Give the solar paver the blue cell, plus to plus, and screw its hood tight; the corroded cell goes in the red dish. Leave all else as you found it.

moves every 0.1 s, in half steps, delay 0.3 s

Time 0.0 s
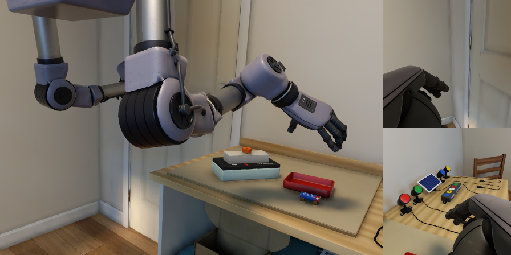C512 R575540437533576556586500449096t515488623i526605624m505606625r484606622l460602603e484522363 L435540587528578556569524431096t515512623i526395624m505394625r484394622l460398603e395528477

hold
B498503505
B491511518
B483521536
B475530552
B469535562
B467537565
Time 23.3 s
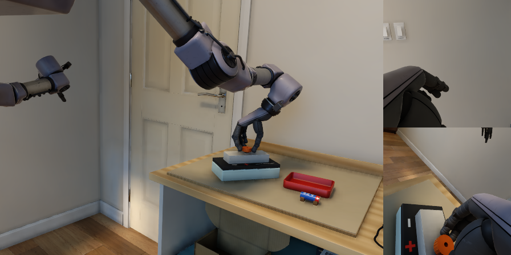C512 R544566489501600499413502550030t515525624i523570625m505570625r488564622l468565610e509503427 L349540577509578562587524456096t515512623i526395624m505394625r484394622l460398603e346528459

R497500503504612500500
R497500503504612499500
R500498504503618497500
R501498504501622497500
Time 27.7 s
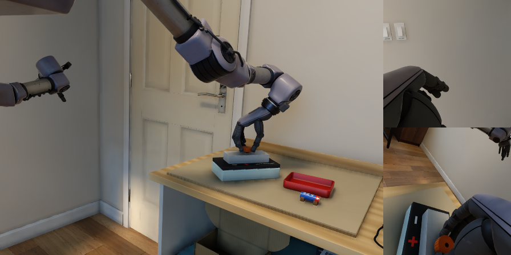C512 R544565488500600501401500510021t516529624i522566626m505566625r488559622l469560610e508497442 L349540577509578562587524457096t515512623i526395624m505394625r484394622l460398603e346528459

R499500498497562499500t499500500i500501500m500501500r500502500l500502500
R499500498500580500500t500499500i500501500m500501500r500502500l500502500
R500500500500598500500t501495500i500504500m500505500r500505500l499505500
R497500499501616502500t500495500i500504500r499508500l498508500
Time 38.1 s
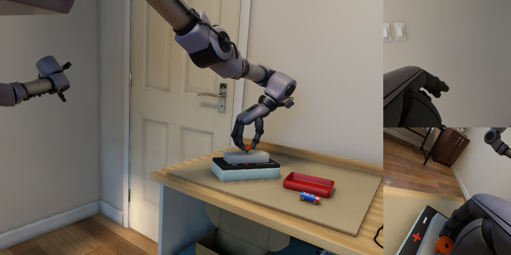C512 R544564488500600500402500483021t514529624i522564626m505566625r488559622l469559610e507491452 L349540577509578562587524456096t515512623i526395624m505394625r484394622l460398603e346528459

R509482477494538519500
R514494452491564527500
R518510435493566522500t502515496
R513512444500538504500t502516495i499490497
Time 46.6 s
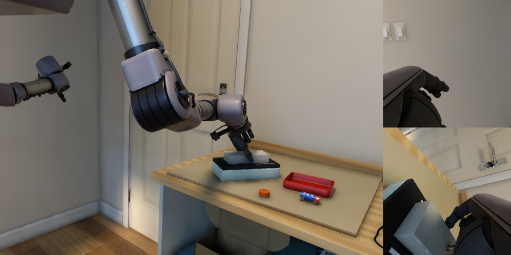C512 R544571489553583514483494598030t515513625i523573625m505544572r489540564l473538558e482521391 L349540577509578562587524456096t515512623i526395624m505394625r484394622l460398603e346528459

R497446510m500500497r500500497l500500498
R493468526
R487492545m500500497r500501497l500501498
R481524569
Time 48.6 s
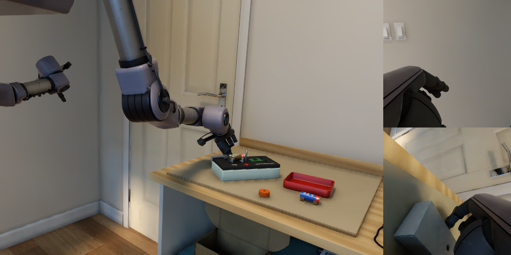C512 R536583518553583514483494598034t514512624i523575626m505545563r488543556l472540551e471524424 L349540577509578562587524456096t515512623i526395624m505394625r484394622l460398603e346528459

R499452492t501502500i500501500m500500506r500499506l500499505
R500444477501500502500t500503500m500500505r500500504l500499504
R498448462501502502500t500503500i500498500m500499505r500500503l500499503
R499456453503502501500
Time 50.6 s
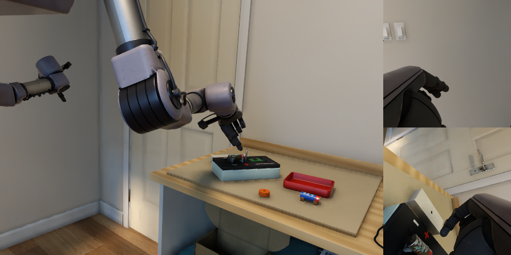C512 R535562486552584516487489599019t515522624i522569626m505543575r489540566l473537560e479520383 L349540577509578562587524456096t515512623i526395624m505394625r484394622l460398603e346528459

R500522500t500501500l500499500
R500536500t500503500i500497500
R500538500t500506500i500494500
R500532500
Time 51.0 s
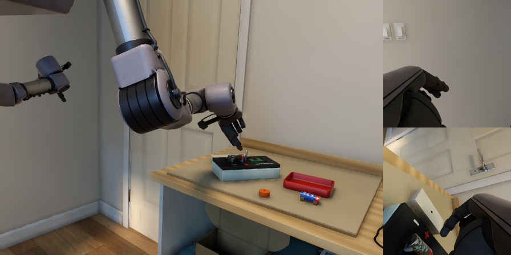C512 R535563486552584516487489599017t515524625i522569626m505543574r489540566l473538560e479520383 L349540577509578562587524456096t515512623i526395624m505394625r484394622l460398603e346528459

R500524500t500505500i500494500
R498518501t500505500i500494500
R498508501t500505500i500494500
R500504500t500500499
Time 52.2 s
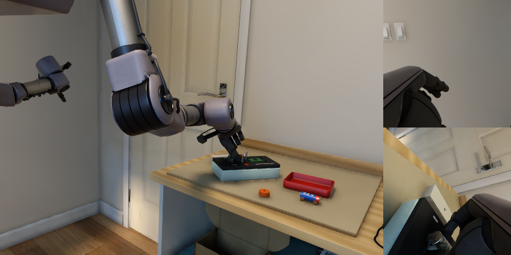C512 R535572486552584516487489599003t514533624i521558626m505543571r489540563l473537557e475522386 L349540577509578562587524456096t515512623i526395624m505394625r484394622l460398603e346528459

R500472500500500500500
R502452499t506527489i498474487m500500497r500501497l500501498
R509438496500504500500t508525490i498476488m500500497l500501498
R522426491500510500500t508517494i498484493l500501498
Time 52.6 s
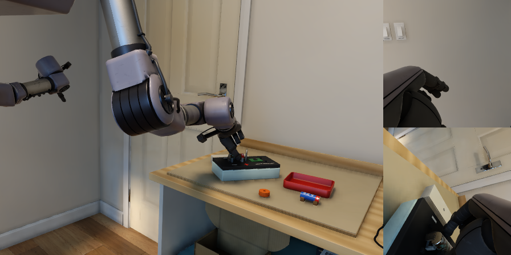C512 R535571486552584516487489599002t512533624i521558625m505543567r489540559l473537554e476522386 L349540577509578562587524456096t515512623i526395624m505394625r484394622l460398603e346528459

R543428484500514500500t508512497i499489496m500501498r500501499
R569446474500516500500l500501499
R592476465500520500500m500501499r500502499
R608508457500524500500t503513496l500501499
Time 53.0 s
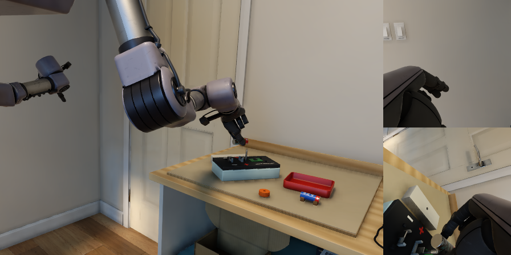C512 R538557485553584514492489599003t512533624i521558625m505544564r488541557l473538552e481519382 L349540577509578562587524456096t515512623i526395624m505394625r484394622l460398603e346528459

R613532455500524500500t503514496i499487495l500501499
R616550456500524500500t503517494i499484493
R614560457500524500500t503520493i498481492l500501500
R605566460499522498500t504523491i498479490
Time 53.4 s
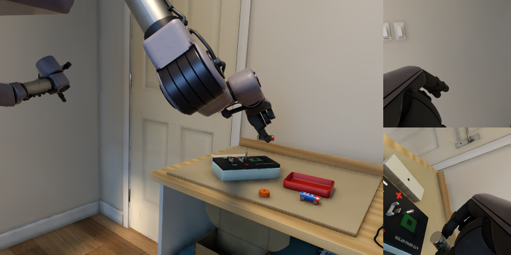C512 R558554477554584506507489599004t515532624i521559625m505545563r488543556l472539551e497509377 L349540577509578562587524456096t515512623i526395624m505394625r484394622l460398603e346528459

R589566464499520498500t505525490i498476488
R564556476499518498500t506527489i498474487
R537540486499514498500
R515520494499508498500
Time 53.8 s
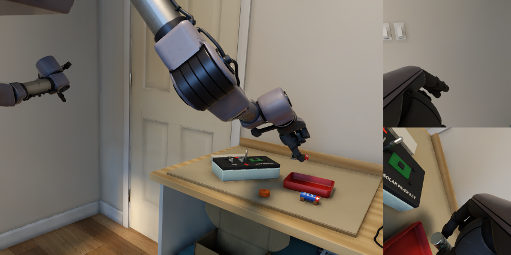C512 R582567468554584497523489597003t514533624i521558625m505545563r488543556l472540551e502508384 L349540577509578562587524456096t515512623i526395624m505394625r484394622l460398603e346528459

Rt507525490i498475488
R500502500t506517495i499483493
Rt506512497i499488496
hold
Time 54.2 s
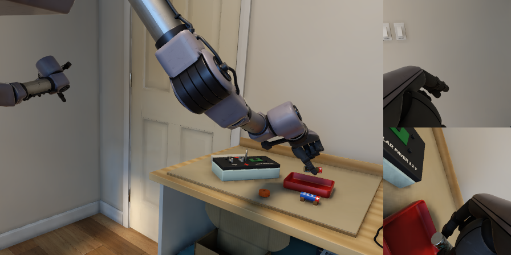C512 R589573465554584492531489594003t513534624i521558625m505545563r488543556l472540551e501511392 L349540577509578562587524456096t515512623i526395624m505394625r484394622l460398603e346528459

R498506501t504513496
R497522503i499487495
R495534504
R495536504
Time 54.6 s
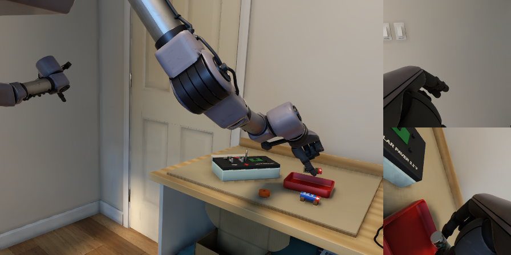C512 R589573465554584492531489594004t516532624i521559626m505545563r488543556l472540551e501511392 L349540577509578562587524456096t515512623i526395624m505394625r484394622l460398603e346528459

R498534501
R500528500
R500520500t501508498i499492497
R500512500t500501500i500499500
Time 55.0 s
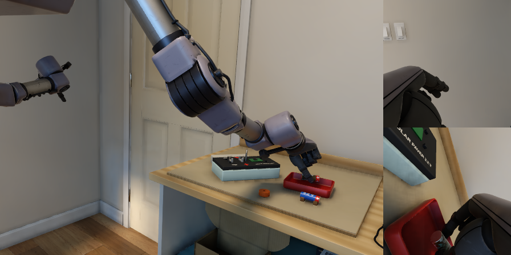C512 R588580465554584492531489594004t516533624i521559626m505545563r488543556l472540551e499513396 L349540577509578562587524456096t515512623i526395624m505394625r484394622l460398603e346528459

Rt500499500i500501500
R499504498
Rt501500500i500501500
Rt501499500i500502500
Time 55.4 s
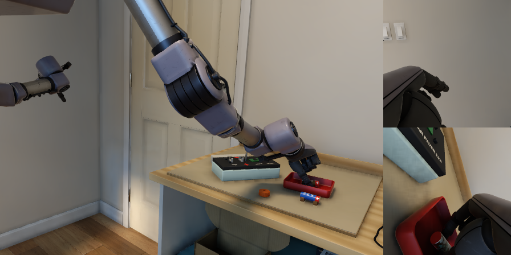C512 R589584465554584492531489594006t515531625i521559626m505545563r488543556l472540551e498514400 L349540577509578562587524456096t515512623i526395624m505394625r484394622l460398603e346528459

Rt501496500i500505500
Rt501492500i501510500m500499505r500498504l500498503
Rt501491500i501511500m500498507r500499505l501498505
R497502499t501491500i501507500m500499509r500499505l501498506
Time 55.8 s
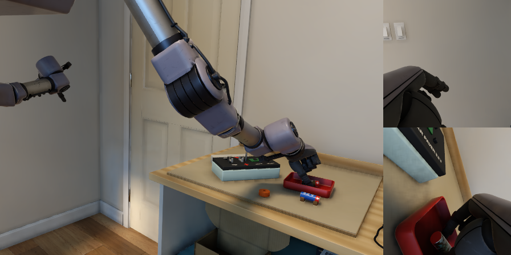C512 R589584465554584492531489594007t515530625i522560625m505545563r488543556l472540551e498514400 L349540577509578562587524456096t515512623i526395624m505394625r484394622l460398603e346528459

R499486498i500501500m500500506r500499506l500499505
R499466496t501494500m500501504
R498456490500508500500t499500500r500499504l500500502
R493462481500516500500t499503500i500499500
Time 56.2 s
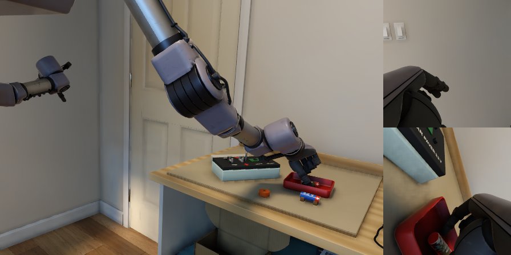C512 R588583466554584492531489594019t515523624i523571625m505543571r488542561l473538556e498514400 L349540577509578562587524456096t515512623i526395624m505394625r484394622l460398603e346528459

R484472457500526500500m500500501
R477478434499536498500t500503500
R473486416499542496500
R471492419500540496500
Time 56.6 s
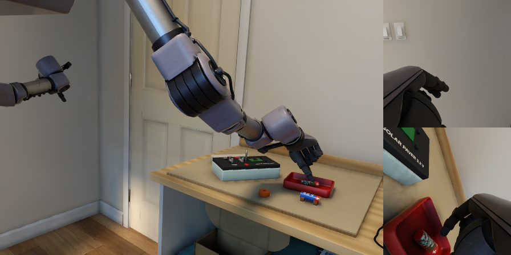C512 R587576462553584488539489592020t515522624i522569625m505544573r489540566l473538559e499512393 L349540577509578562587524456096t515512623i526395624m505394625r484394622l460398603e346528459

R477500434499536498500
R485506454499530498500
R492506479500518500500
R497504493
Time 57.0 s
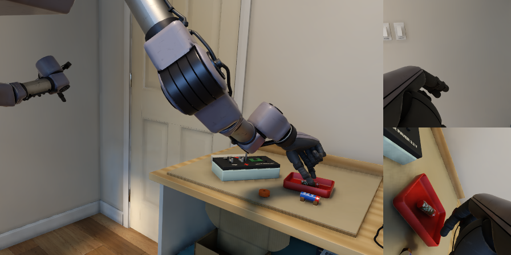C512 R581573445549583473563488577018t515524624i522569625m505544574r489540566l473538559e497509379 L349540577509578562587524456096t515512623i526395624m505394625r484394622l460398603e346528459

hold
hold
R501518504
R501534504t500503499i500497499
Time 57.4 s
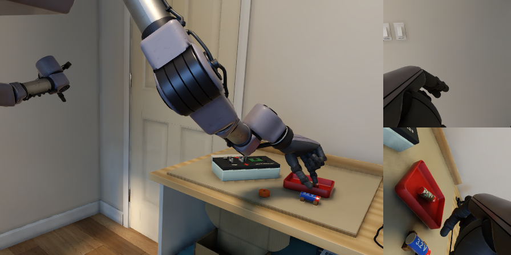C512 R580574440546583468571488570018t515524624i522569625m505544574r489540566l473538559e495509377 L349540577509578562587524456096t515512623i526395624m505394625r484394622l460398603e346528459

R499538503t500501500i500499500
R499532503t500503500i500496500
R500528500t500503501
R500522500i500496500
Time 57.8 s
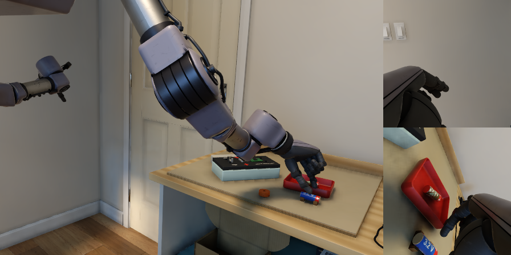C512 R580578441546583467571489570016t515525624i522567625m505544574r489540566l473538559e494511379 L349540577509578562587524457096t515512623i526395624m505394625r484394622l460398603e346528459

R500512500t500504500i500496500
R500504500t500505500i500496500
Rt500505500i500496500
Rt500505500i500496500
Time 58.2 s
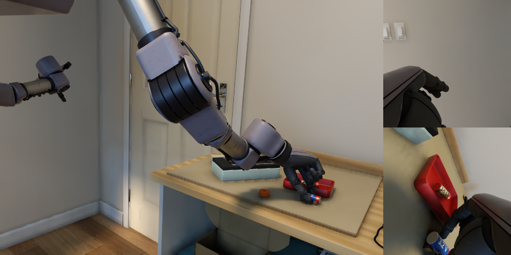C512 R580584441546583467571489570011t515528625i522564625m505544574r489540566l473538559e492514383 L349540577509578562587524456096t515512623i526395624m505394625r484394622l460398603e346528459

Rt500502499i500498499
Rt501507498i500493498m500500499r500500499l500500499
Rt501512496i499488496m500500497r500500497l500500497
Rt502514495i499487495
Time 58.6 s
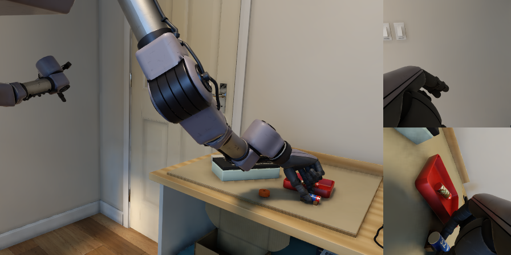C512 R580584441546583467571489570006t515532625i522561626m505544574r489540566l473538559e492514383 L349540577509578562587524456096t515512623i526395624m505394625r484394622l460398603e346528459

R502498499t502514496i499486495m500500497r500500497
Rm500500497r500500497l500500498
Rm500500497l500500498
Rm500500497r500500497l500500498
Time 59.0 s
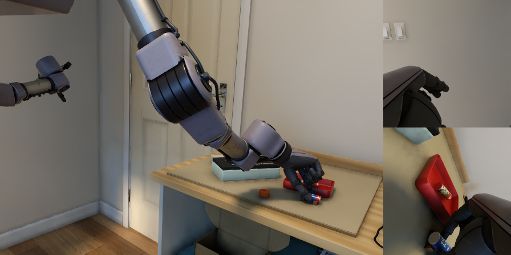C512 R580584441546583467571489570004t514533624i522560625m505544571r489540563l473538556e492514383 L349540577509578562587524456096t515512623i526395624m505394625r484394622l460398603e346528459

Rm500500497l500501498
Rt504514496m500500497r500501497l500501498
R500490500500498500500
R495470504500492500500m500500497r500501498l500501498
R479456519500482500500
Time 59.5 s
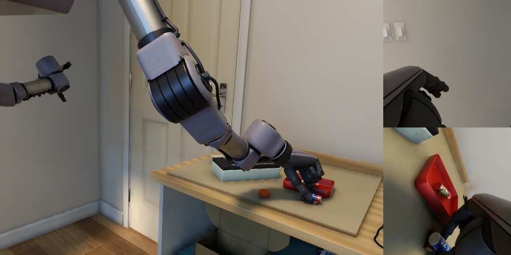C512 R580584441546583467571489570004t514533624i522560625m505544567r489540559l473538554e492514383 L349540577509578562587524456096t515512623i526395624m505394625r484394622l460398603e346528459

R456448542500470500500
R434448563500460500500m500501499r500501499l500501499
R418452578500456500500
R409456588500454500500
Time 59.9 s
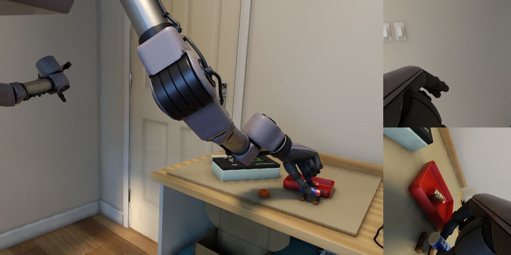C512 R578578443548583471566488574004t514533624i522560625m505544564r488542557l472539552e493512378 L349540577509578562587524456096t515512623i526395624m505394625r484394622l460398603e346528459

R403462594500452500500
R403468594501450502500
R405474594501452502500
R413482586501452502500
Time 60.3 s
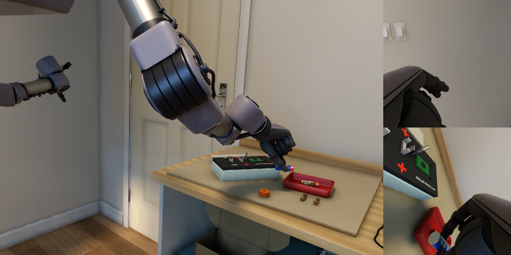C512 R563568458555582486540489591004t514533624i522560625m505545563r488542556l472540551e490511374 L349540577509578562587524456096t515512623i526395624m505394625r484394622l460398603e346528459

R426494575501454502500
R449508551500464500500
R472522528500476500500
R491524510501488502500
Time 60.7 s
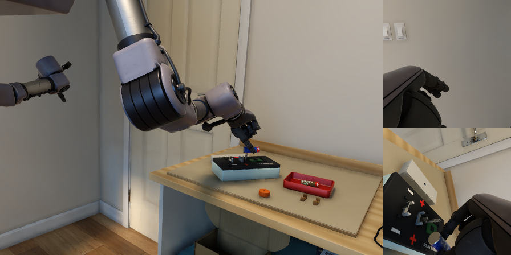C512 R543562479556582506506489599004t514533624i522560625m505545563r488542556l472540551e480518380 L349540577509578562587524457096t515512623i526395624m505394625r484394622l460398603e346528459

hold
R500502500
hold
hold
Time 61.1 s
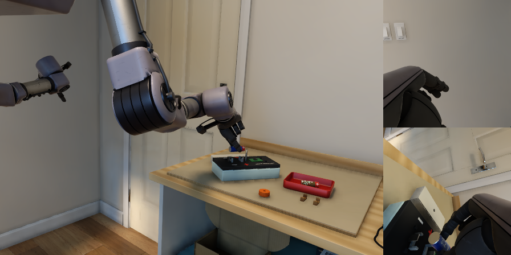C512 R535565486554582516487489599004t514533624i522560625m505545563r488542556l472540551e477521384 L349540577509578562587524457096t515512623i526395624m505394625r484394622l460398603e346528459

hold
R503510501494500519500
R503518501491500533500
R503514501493500526500
R500510500497500514500
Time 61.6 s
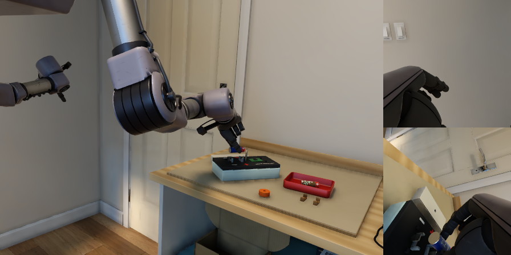C512 R535565486554583517487489598004t514533624i522560625m505545563r488542556l472540551e477521384 L349540577509578562587524456096t515512623i526395624m505394625r484394622l460398603e346528459

R500508500
R507504502500500500500
R504504500503500486500
R497506499506500476500
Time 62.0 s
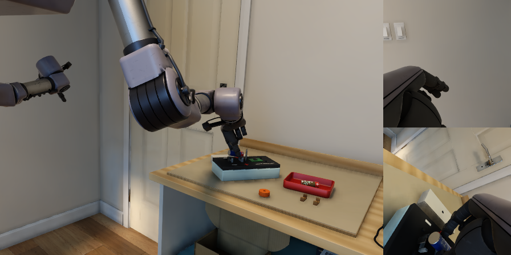C512 R535569486539591513489491599004t514533624i522560625m505545563r488542556l472540551e483519385 L349540577509578562587524456096t515512623i526395624m505394625r484394622l460398603e346528459

R495506498504500481500
R500502500
hold
hold
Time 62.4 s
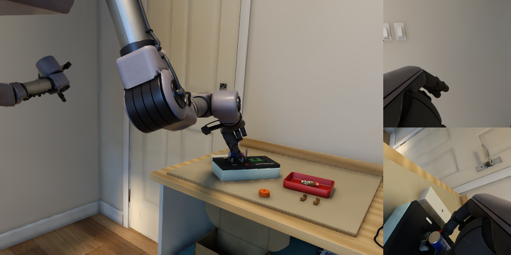C512 R535570486546588515488490599004t515533624i522560625m505545563r488542556l472540551e480520385 L349540577509578562587524456096t515512623i526395624m505394625r484394622l460398603e346528459

R500502500t504516495i499483493
R498502501t504521492i498479490
R497506499i498478490
R499510498t505522492i498478490
R499512498
R498514501
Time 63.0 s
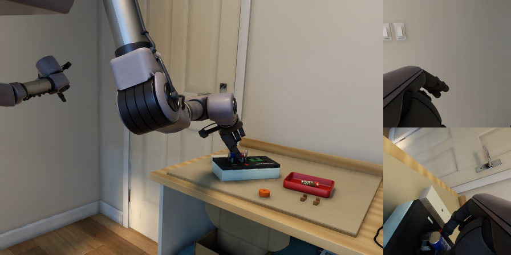C512 R535570486549586515488490599004t515533624i522559625m505545563r488542556l472540551e478521385 L349540577509578562587524456096t515512623i526395624m505394625r484394622l460398603e346528459

R498518501
R499520498
hold
hold
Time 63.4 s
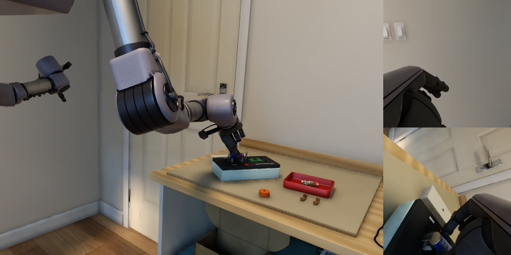C512 R535571486549586515488490599003t514533624i521559625m505545563r488542556l472540551e477521386 L349540577509578562587524456096t515512623i526395624m505394625r484394622l460398603e346528459

hold
hold
Rt505517494i499483493
R497508499t501506498i499494498
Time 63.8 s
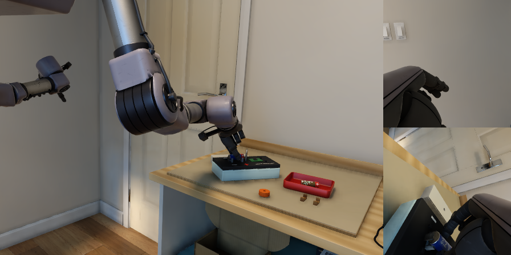C512 R535572486549586515488489599004t514533624i521559625m505545563r488542556l472540551e477522386 L349540577509578562587524456096t515512623i526395624m505394625r484394622l460398603e346528459

R497506499t500499500i500501500
hold
R500504500t501500500i500501500
R501496502i500499500
R500478500t500498500i500502500
R500460500
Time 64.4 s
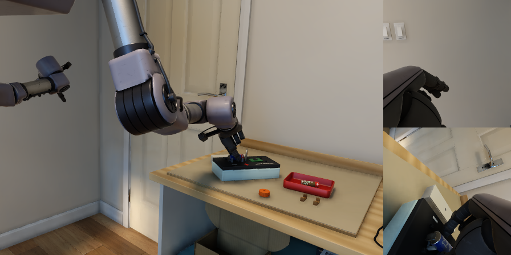C512 R535573486549586515488490599006t514531624i522561625m505545563r488542556l472540551e477522386 L349540577509578562587524456096t515512623i526395624m505394625r484394622l460398603e346528459

R500460506t500495500i500505500m500500502r500499502l500499501
R501474513499500498500t500498500i500502500m500499506r500499505l500499504
R500484522t501496500i501505500m500498507r500499505l500499504
R501488530499498498500t501499500i500502500m500499507r500499506l500499505
